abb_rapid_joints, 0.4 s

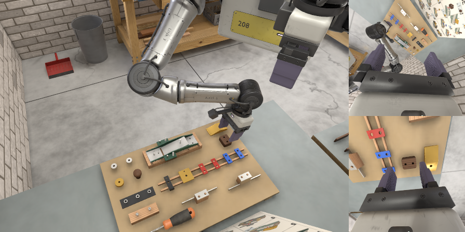R joints 57 9 -108 122 44 -101 150, 248 11 98, 19 -13 -97, -54 -84 1, 56. L joints 111 35 -78 116 116 -103 -5, 390 110 533, 0 0 -100, 100 -2 0, 94. Torso joints 463. Base. Camera 807 115 808, -56 -33 -76, -52 86 0
T_ROB_R: MoveAbsJ [57.0,9.2,-108.3,121.8,44.2,-101.2,150.4], vmax, fine, tool0;
T_ROB_R: g_MoveTo 56.0;
T_ROB_L: MoveAbsJ [110.6,34.8,-78.2,116.5,116.0,-102.5,-4.6], vmax, fine, tool0;
T_ROB_L: g_MoveTo 94.0;
Set_torso [463.2];
Set_base [0.0,0.0,0.0];

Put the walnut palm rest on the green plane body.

T_ROB_R: MoveAbsJ [55.4,8.0,-110.7,120.3,41.5,-100.9,153.6], vmax, fine, tool0;
Set_base [0.0,0.1,0.0];
